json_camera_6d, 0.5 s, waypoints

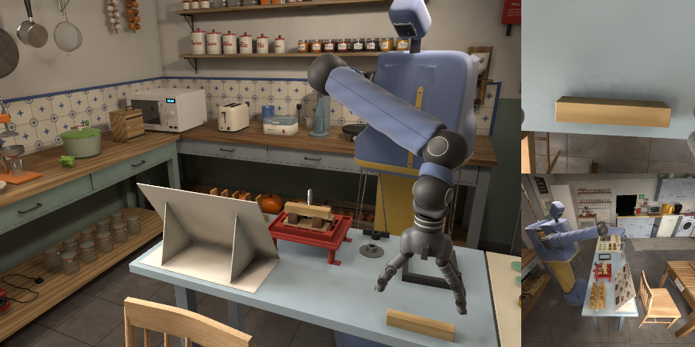R 382 288 924, 4 94 34, 91 11 -41, 152, tips 0 -92 177, 15 91 178, -15 91 178. Base. Camera 1520, -3 -94 -33
{"arm": {"position": [0.382, 0.288, 0.924], "rotation": [0.422, -0.324, 0.847, 0.906, 0.110, -0.409], "gripper": 0.152, "thumb": [0.000, -0.092, 0.177], "index": [0.015, 0.091, 0.178], "middle": [-0.015, 0.091, 0.178]}, "base": [0.000, 0.000, 0.000]}

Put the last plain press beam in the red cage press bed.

{"arm": {"position": [0.390, 0.304, 0.913], "rotation": [0.423, -0.313, 0.850, 0.906, 0.108, -0.410], "gripper": 0.152, "thumb": [0.000, -0.091, 0.177], "index": [0.015, 0.091, 0.178], "middle": [-0.015, 0.090, 0.179]}, "base": [0.000, 0.000, 0.000]}
